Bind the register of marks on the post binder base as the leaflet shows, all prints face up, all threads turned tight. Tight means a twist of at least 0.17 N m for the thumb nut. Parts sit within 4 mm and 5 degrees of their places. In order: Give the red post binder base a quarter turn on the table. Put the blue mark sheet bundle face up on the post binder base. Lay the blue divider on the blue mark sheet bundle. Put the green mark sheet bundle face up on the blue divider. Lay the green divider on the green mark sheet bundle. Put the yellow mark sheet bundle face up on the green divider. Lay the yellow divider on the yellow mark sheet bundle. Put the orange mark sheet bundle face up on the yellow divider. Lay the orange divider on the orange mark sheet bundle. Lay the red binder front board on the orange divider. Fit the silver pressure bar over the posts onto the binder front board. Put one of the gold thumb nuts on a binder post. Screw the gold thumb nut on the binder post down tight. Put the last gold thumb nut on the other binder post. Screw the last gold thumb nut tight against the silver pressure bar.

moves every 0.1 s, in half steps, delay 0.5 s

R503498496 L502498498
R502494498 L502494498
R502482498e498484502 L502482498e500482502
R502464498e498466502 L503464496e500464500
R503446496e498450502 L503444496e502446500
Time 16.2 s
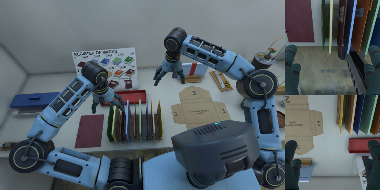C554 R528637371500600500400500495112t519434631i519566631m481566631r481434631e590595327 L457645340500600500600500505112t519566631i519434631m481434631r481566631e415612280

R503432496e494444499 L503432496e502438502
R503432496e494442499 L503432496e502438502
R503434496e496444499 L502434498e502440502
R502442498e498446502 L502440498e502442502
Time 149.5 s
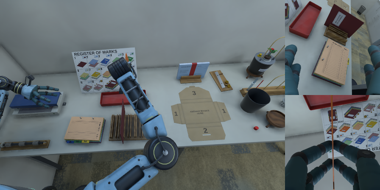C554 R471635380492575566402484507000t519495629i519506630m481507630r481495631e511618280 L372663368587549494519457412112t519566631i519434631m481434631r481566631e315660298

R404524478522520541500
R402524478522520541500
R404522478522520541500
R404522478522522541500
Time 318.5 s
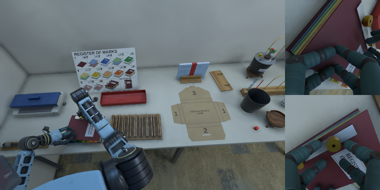C554 R413706357495600493581500442035t519475631i519526631m481522630r481479630e465670305 L389710334548573548552432552000t519508629i519499623m481498622r481506629e364680231

R502500498500490500500 Lt500500501i500493503m500496504r500496500
R509500496500450500500e519496518 Lt500504503i500487506m500491506r500502503
R515500495500404500500e531492529 Li500487505
R520500494500370500500e539490537 Li500489504
R523500499500356500500 Lt500487493i500508495m500509495r500481488
R524500501498350500500 Lt500475483i500524482m500523481r500467471
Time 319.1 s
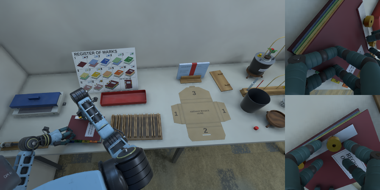C554 R413706357495600493581500442035t519475631i519526631m481525631r481475631e465670305 L389710334547573549552432552000t519509629i519500622m481498622r481507629e364680231

R523500507498350500500 Lt500472479i500529475m500528473r500464463
R520498510498350500500 Lt500481487i500521484m500521482r500471475
R520500514498350500500 Lt500486492i500512491m500514490r500478484
R515500517498350500500 Lt500493497i500504497m500506497r500485492
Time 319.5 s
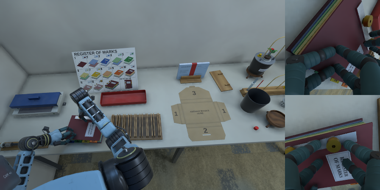C554 R415706356499600492599500490035t519474631i519526631m481525631r481475631e470669310 L390710334548573548552432551000t519512632i519497624m481496624r481509632e364680231

R512500519498348500500 Lt500499500i500496502m500499502r500493498
R506500522498348502500e532470535 Lt500505503i500487506m500491506r500503503
R502498521500350502500e532470533
R496500522500350502500 Lr500501501
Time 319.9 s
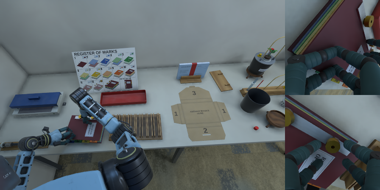C554 R419706357506600494574499568035t519474631i519526631m481525631r481475631e476666316 L389710334547573549552432552000t519508628i519500622m481499621r481506628e364680231

R492500519500350500500 Lt500493497i500501500m500502500r500490495
R488500518500348500500 Lt500480488i500517489m500519488r500472480
R485500513500350500500 Lt500470479i500530475m500530474r500462463
R481498510500350500500 Lt500477484i500525479m500526478r500466469
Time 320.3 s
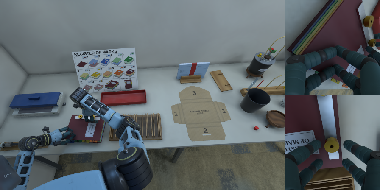C554 R421706361509600501497500600035t519474631i519526631m481525631r481475631e481661321 L389710334547573549552432552000t519511630i519497623m481497623r481508630e364680231

R480498506500350500500 Lt500483490i500517488m500519486r500473479
R479500502500348500500 Lt500489494i500509494m500511493r500481487
R480500498500348500500 Lt500495498i500501499m500503498r500489494
R481500492498348500500 Lt500501501i500492504m500495503r500498500
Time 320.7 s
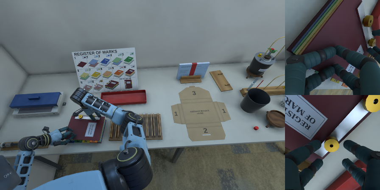C554 R419706364505600507423499564035t519474631i519526631m481525631r481475631e484657325 L389710334548573548552432552000t519507629i519499623m481498623r481506629e364680231

R484498489500350500500 Lt500505503i500488505m500491505r500502502
R487500483500350500500 Li500488505
R488498481500350500500
R492500478500348500500 Lt500487493i500508495m500510495r500481488
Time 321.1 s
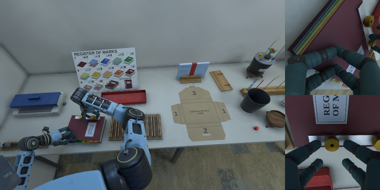C554 R416706365498600509401500485035t519474631i519526631m481525631r481475631e486654328 L389710334547574549552432552000t519508629i519500622m481498622r481506629e364680231

R497500477500348500500 Lt500474483i500524482m500524481r500467472
R503500478500348500500 Lt500472479i500529475m500529474r500464464
R506500479500360500500t500507500i500493500m500493500r500507500 Lt500480487i500521484m500521482r500471475
R505500487500400500500t500512500i500488500m500488500r500512500 Lt500487492i500513491m500514490r500478484
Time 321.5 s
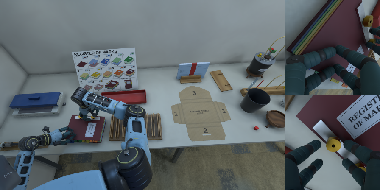C554 R413706363493600505446500416035t519474631i519526631m481525631r481475631e487651330 L390710334548573548552432551000t519512631i519497624m481496623r481509631e364680231

Rt500509500i500491500m500492500r500509500 Lt500493497i500504497m500507497r500485492
Rt500510497i500486496m500485495r500515495 Lt500499500i500496502m500499502r500494498
R500498498t500518491i500472485m500472485r500527485 Lt500505503i500487506m500491506r500503503
Rt500524486i500463477m500466478r500533478
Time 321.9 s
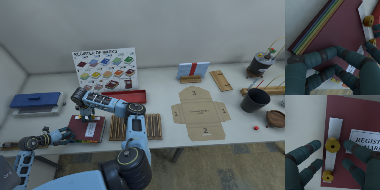C554 R412706359492600498528500404035t519474631i519525631m481525631r481475631e487648331 L389710334548573548552432552000t519507628i519500622m481498621r481505628e364680231

R500498500500510500500t500522489i500466480m500477485r500523485
R499498506500552500500t500523489i500465480m500477486r500522487 Lt500493497i500501500m500502500r500490495
R496498511500598500500t500524488i500463477m500475484r500524484e498504498 Lt500480489i500517489m500519489r500472480
R496498518500632500500t500525487m500475483 Lt500470479i500529475m500530474r500461463
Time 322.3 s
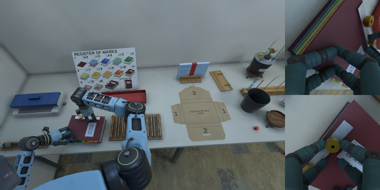C554 R413706358493600495558500418018t519483631i519518631m481512629r481488629e487648331 L389710334547574549552432552000t519509629i519499622m481497622r481507629e364680231

R500498520500644500500 Lt500476483i500525479m500526478r500466469
R504498519500650500500t499524488m500476483r500524484 Lt500483490i500517488m500519486r500473479
R508498520500650500500i500464478m500476484 Lt500489494i500509494m500511493r500481487
R513498517500652500500 Lt500495498i500501499m500503498r500489494
